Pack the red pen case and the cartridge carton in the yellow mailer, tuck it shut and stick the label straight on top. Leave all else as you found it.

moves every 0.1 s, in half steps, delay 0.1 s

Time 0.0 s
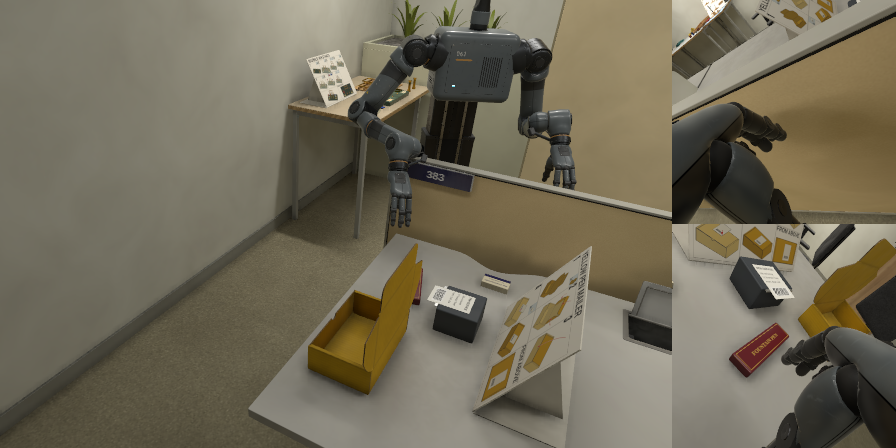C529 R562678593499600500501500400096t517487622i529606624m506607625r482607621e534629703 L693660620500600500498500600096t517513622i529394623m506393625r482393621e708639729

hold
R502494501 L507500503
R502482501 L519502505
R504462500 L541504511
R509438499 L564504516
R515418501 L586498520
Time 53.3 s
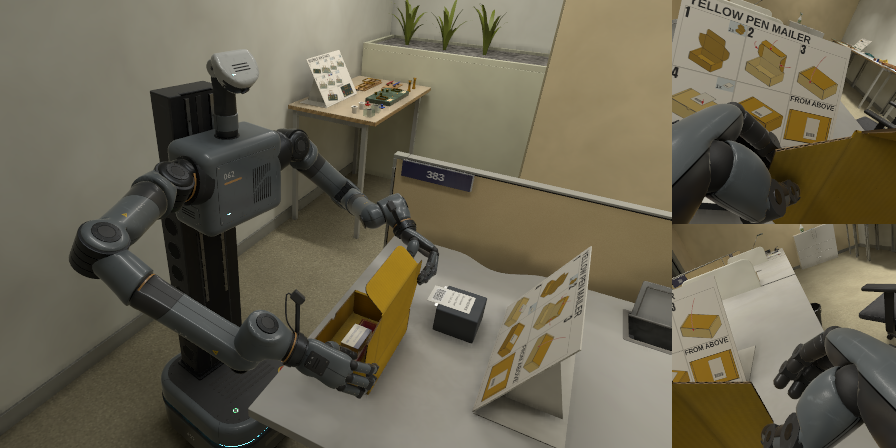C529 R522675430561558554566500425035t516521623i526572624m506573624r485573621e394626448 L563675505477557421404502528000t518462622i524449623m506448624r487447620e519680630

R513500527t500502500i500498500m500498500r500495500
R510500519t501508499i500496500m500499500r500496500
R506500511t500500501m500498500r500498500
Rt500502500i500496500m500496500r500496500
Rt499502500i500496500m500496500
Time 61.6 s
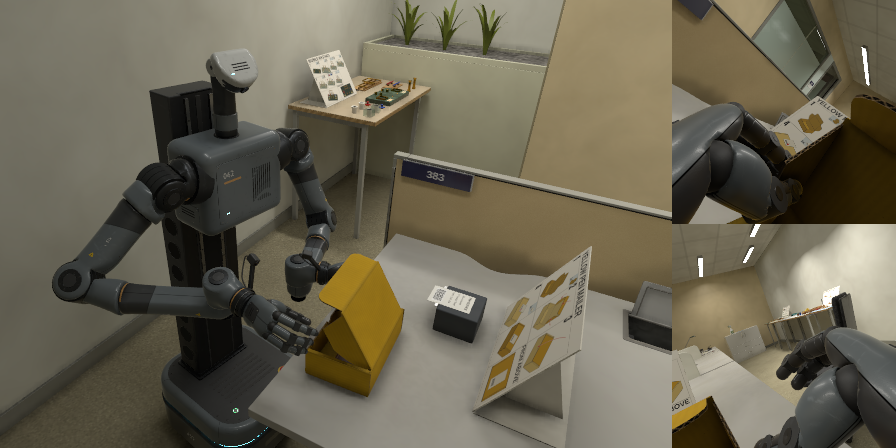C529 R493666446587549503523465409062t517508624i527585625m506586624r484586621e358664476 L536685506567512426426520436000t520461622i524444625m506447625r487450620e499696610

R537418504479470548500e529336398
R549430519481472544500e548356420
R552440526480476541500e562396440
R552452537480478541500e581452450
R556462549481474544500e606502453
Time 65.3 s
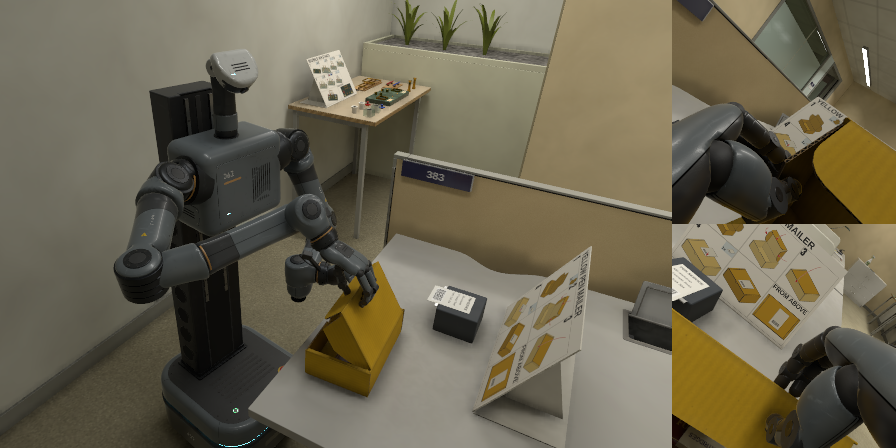C529 R519668474510599495590488458037t517522623i526574624m506576624r485577621e410642449 L536685506567512427426520436000t520461622i524444625m506447625r487452620e499696610

R503516497493500484500t500496501i500499501m500497501r500496500 Lt500501500i500499500m500499500r500499500
R503512497493500484500t500505500i500498500m500501500r501494500 Lt500501500i500499500m500498500r500498500
R503510497494500487500t500508500i500497500m500501500 Lt500501500i500498500m500498500r500497500
Lt500502500i500498500m500497500r500497500
R501506498497500497500 L497502501t499508500i501491499m500490500r499489500
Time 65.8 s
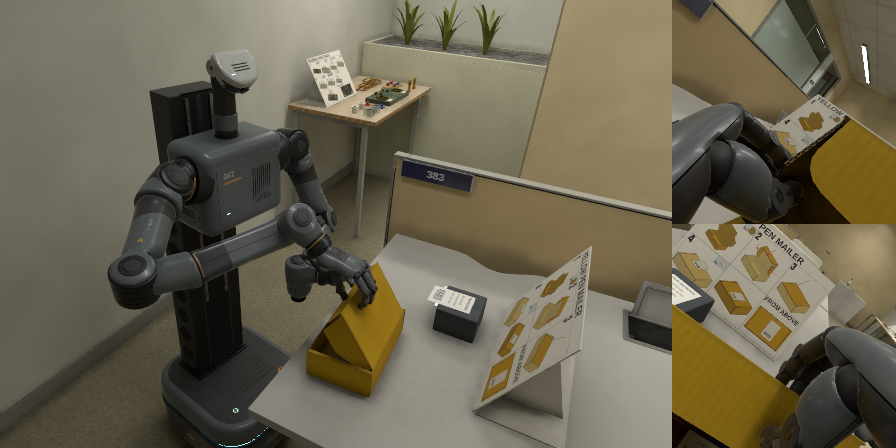C529 R520670474521597490588477459036t516521623i526573625m506575624r485571621e407645450 L536686506566514426425520437004t520464622i525442626m506445625r487450620e499696610

R501506498499500497500 L488500504t498511501i501490499m500488500r499484501
L476498506t498508501i501493500m500491500
R501506498 L464498510t498503501i500498500
R501506498499500497500t501502500 L457496516r500497500
R500508500t501500500i500501500e494498500 L458492525
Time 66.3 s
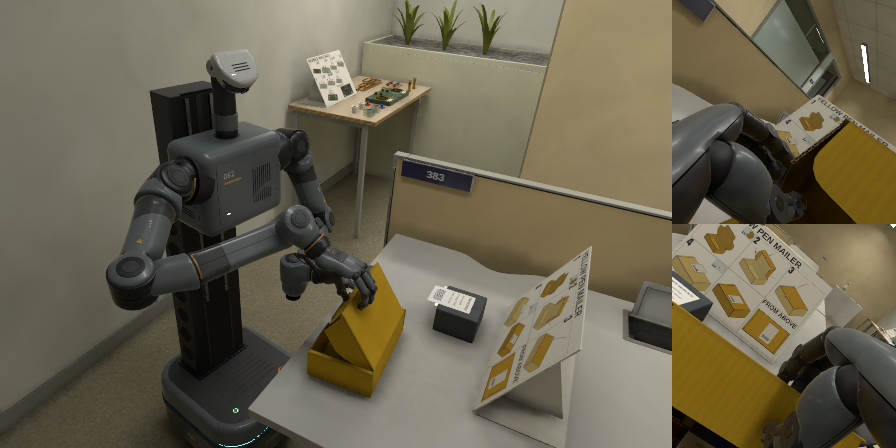C529 R520670474523597489588474460035t517522623i526573625m506575624r485571621e406646450 L528685509566514426425520437024t517474624i525433625m506433625r486433621e496697612

R496510500498500495500m500501500 L467486536
R493514502495500490500t500499500 L481482555
R488522504493502484500t500501500 L494478571e507488565
R480528507490502477500t500503500i500499500 L509478583e516478581
R477530508489500474500t500504500i500498500m500499500 L522480588e515468589
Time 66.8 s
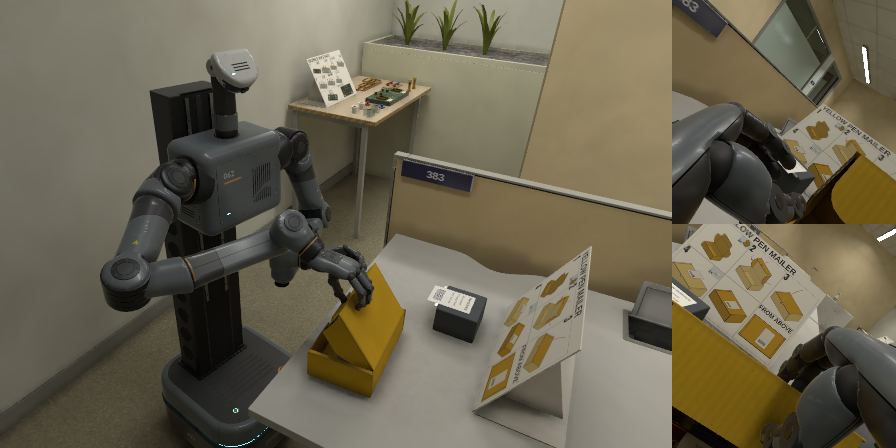C529 R517673475532594485585465461037t517521623i526574625m506576624r485571621e399650451 L524681522566514426425520437024t517473624i525433625m506433625r486433621e496695627

R480530507490500477500 L525484585e513460589
R483526506491500479500 L525488570e510460575
R488520504493500484500t500502500 L519492546e507470550
R493514502t501500500i500500499m500501500r500499500 L511496528e504482527
R498506499499500497500t500499500
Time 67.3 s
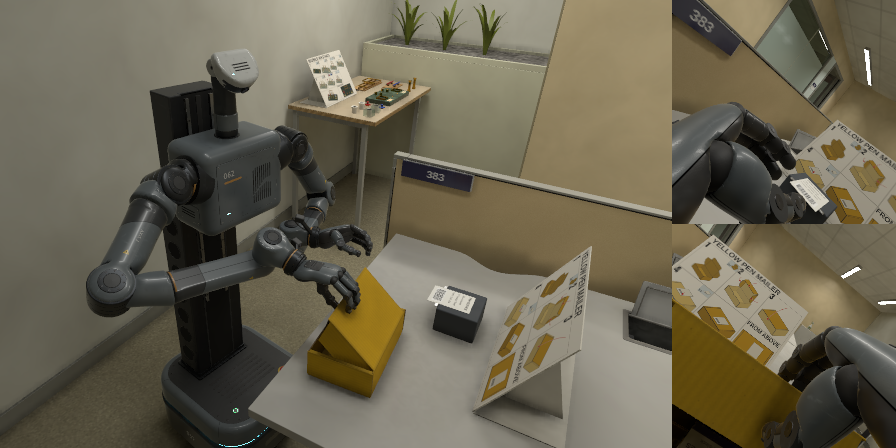C529 R513678477548585478577447465035t517523623i526574625m506575624r485572621e390656455 L529677541565514426425520437024t517473624i525433625m506433625r486433621e498686645

R501504498t500498500
Rt500501500
Rt501504499i500498500m500499500
R501504498499502497500 L503500499502500501500t500504500i500496500m500496500r500496500
R501506498498502495500 L510502495507500498500t500505500i500495500m500495500r500495500
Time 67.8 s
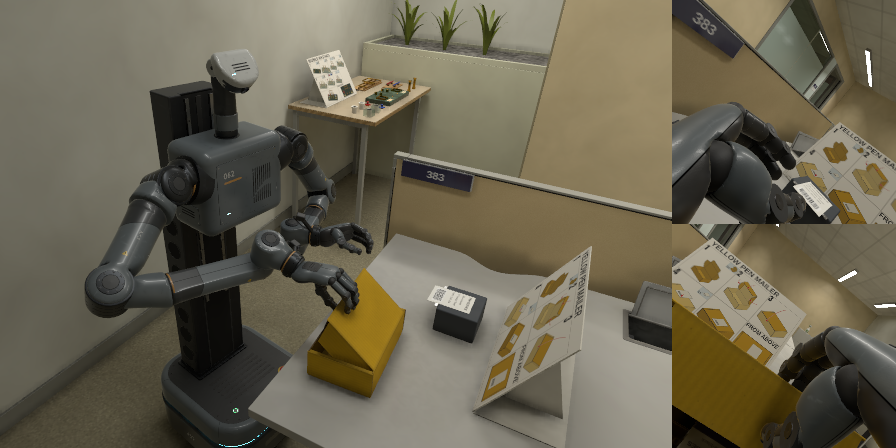C529 R513678477549584477576446465036t517522623i526574624m506575624r485573621e390657455 L529677541566514426425520437026t517474624i525432625m506432625r486432621e498686645

R501508498497500490500t500505500i500496500m500498500r500498499 L519506490517502494500
R499512497494500483500t500504500 L530510484530506490500
R496518499490502477500 L541514477540508485500
R496522499486502471500e475536527 L551516473550510483500e548472497
R494526500484500468500 L556516470554512482500e553468497
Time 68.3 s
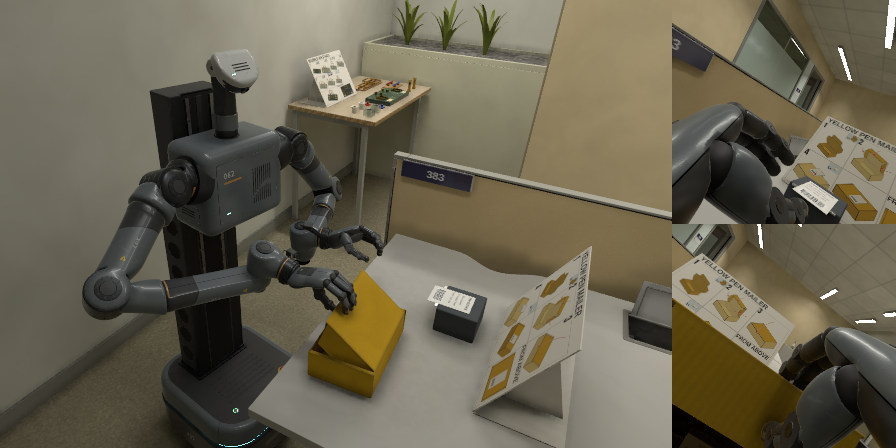C529 R512680477563572471565431470033t516524623i526573625m506574624r485572621e385663460 L539680536564529429426546451034t517478624i526428625m506428625r485428621e506682644

R493530502486500469500 L557518468554512482500e550468493
R492532503489500472500t501504500i500496500m500498500 L557520468557510481500e545470489
R490534503492500477500 L557518468557510481500e544468487
R490532505494498487500t500502500i500498500m500499500r500499500 L555518468557512481500e543470484
R490524503499500502500t500500499i500500499m500501500r500499500 L555520470555512480500e541470484
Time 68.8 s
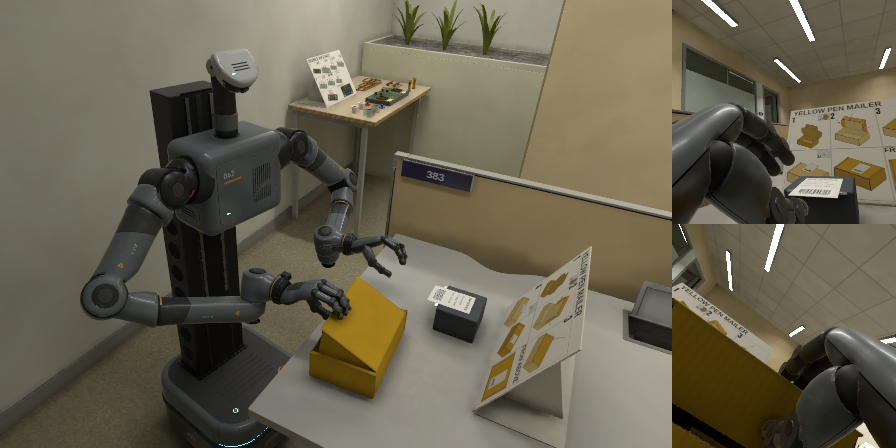C529 R509688478576554465549416478033t516524623i526573625m506573625r485573621e380670466 L556686527566553446435576495034t517478624i526428625m506428625r485428621e519674641

R490514503506500513500t500499500i500501500r500501500 L553518469552510482500e538472480
R493506502512500524500t500499500i500501500m500502500r500502500 L548516471549510485500e534476479
R492502503514500531500t500499500i500501500m500502500r500502500 L538514478539508487500e526480482
R492502503514500531500t500498500i500502500m500503500r500502500 L525510486527506491500
R492504503514500531500t500498500i500502500m500503500r500503500 L514506491515504495500
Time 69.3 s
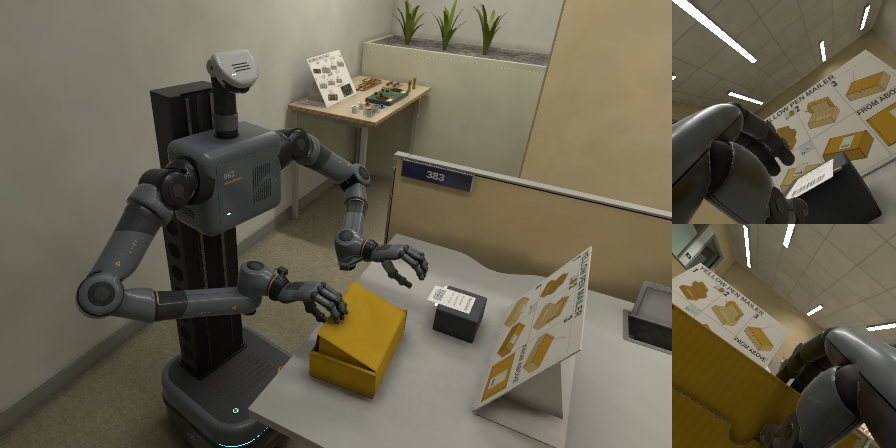C529 R507690479563572471566431470041t516521623i526577625m506578625r485576621e379666463 L566690522570561462445579526034t517478624i526428625m506428625r485428621e527668636

R490508505515500534500t500492500i501506499m500507499r499507500
R489514506515500534500t500495500i500502499m500503499r500504500 L500500500502500501500
R489518506513500528500t500493500i500504499m500505499r500505500
R489522506511500526500i500502500m500503500r500502500
R492526505509500521500
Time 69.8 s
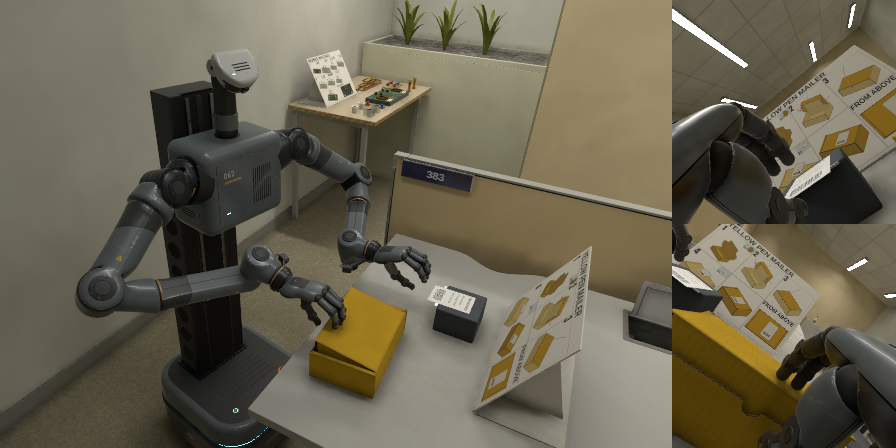C529 R504694481540590482582456463058t516512623i527585624m506587624r484583621e383661459 L567690522570561463446579529034t517478624i526428625m506428625r485428621e527667636

R494526504507500516500
R496526500505500510500t501499500i500498500m500498500
R497522501503500508500m500496500
R497516501502500505500i500498500
Rm500494501 L501500498
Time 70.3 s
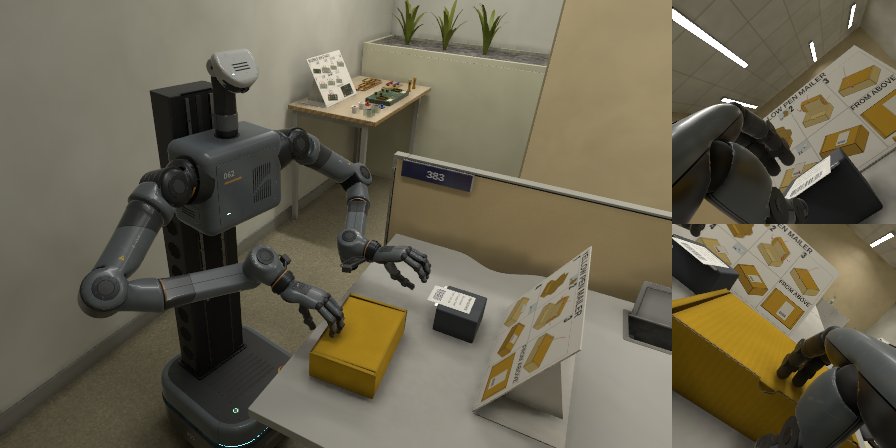C529 R502699482533593485585464461061t517511623i527586624m506590624r484583621e384661459 L566690522570561463446579529034t517478624i526428625m506428625r485428621e527667636

R500514500i500496501m500493501
Rm500491501
Ri500496500m500491500
Ri500495500m500490500
Rm500489500
R498514499504500506500m500489500
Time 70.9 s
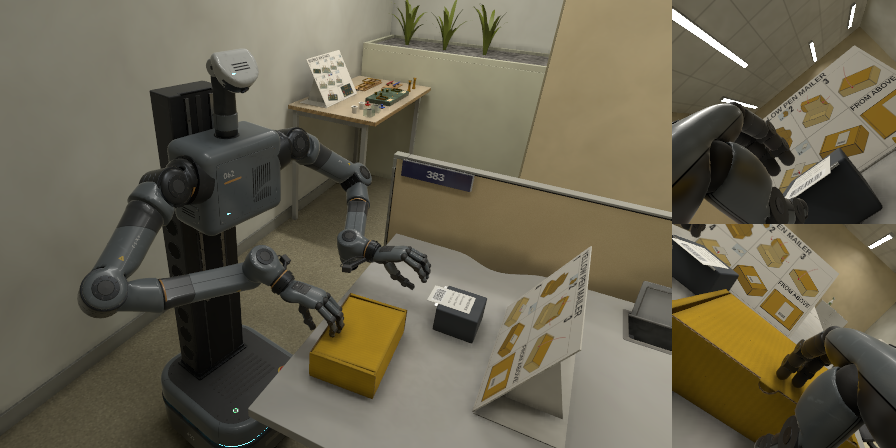C529 R502699482533593484585463462059t517510623i527584625m506588625r484583621e384661459 L567690522570561463446579529034t517478624i526428625m506428625r485428621e527667636

Ri500495500m500488499
L503502499
Rm500487499
Rm500487499 L501500498
R497516501i500495500m500486499
Rm500486499
R497510501m500485499
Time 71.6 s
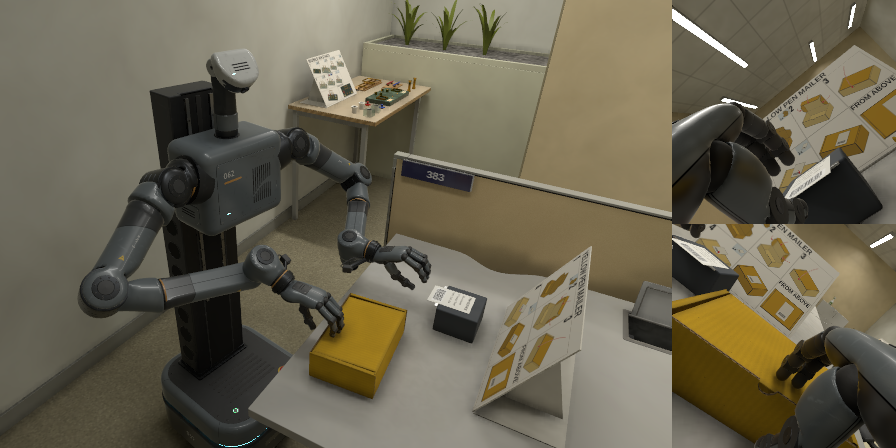C529 R503699482533593484585463462059t517510623i527583625m506587625r484583621e384661459 L567690522570561463446579529034t517478624i526428625m506428625r485428621e527667636

R497504501
R501492498502496505500e504480489
R504478495502490507500t500502500i500496500m500490499r500498500
R513464488499478508500t500507500i499493500r501493500
R522456483498466510500t500512500i499489500m500496500r501488500
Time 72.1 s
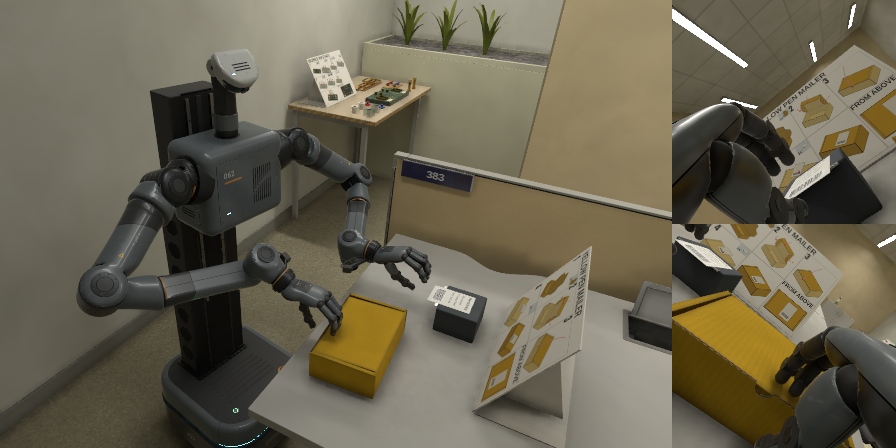C529 R503696481530594487588467466048t517511623i526577625m506574624r484582621e385654455 L567690521570561463446579529034t517478624i526428625m506428625r485428621e527667635

R526458476498458512500t500511500i499495500r501488500
R529460468498452512500t500509500i500495500m500496501r500495500
R529464464498448512500t500503500m500496501r500496500
R527468459497450514500t500503500
R522472455496452511500t500504499i500496499m500498499
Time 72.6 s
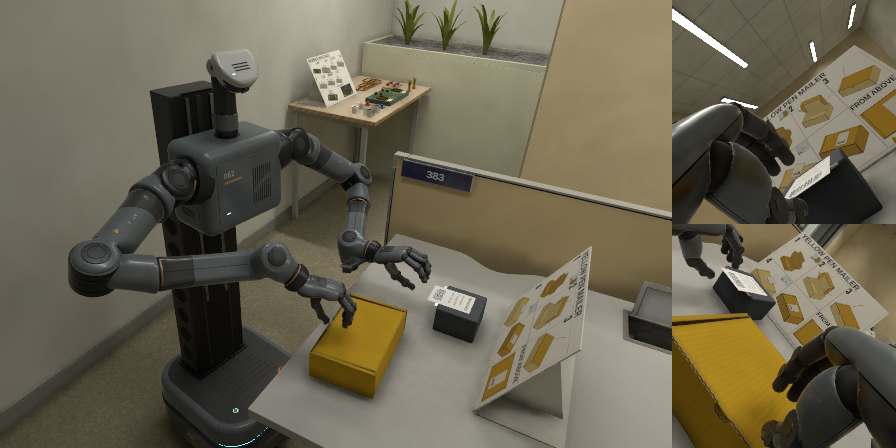C529 R511685472521598496597479512027t517524624i525568625m506568625r485569621e390631449 L567690521570561463446579529034t517478624i526428625m506428625r485428621e527667635

R518478453496456511500t500501500i500501500
R517484451498456512500i500501500e541472494 Le501500498
R516490448497452514500t500499500e552506494
R515494446497448514500m500500501e560520495
R513500443497446514500e574518498
